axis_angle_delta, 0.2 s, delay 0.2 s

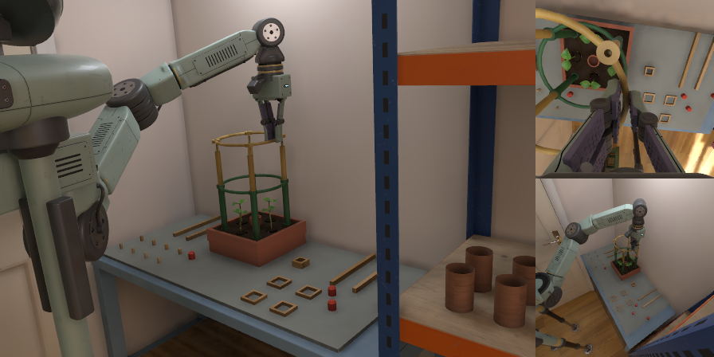R 777 -113 324, -1 -1 -100, -9 -100 1, 9. Base. Camera -314 -734 543, 83 50 -25, 49 -87 -7

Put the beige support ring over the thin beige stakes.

position: 0.0 0.0 -1.0; rotation: 0.20 0.69 -0.70 0.4; gripper: 0.8
base: 0.0 0.0 0.0
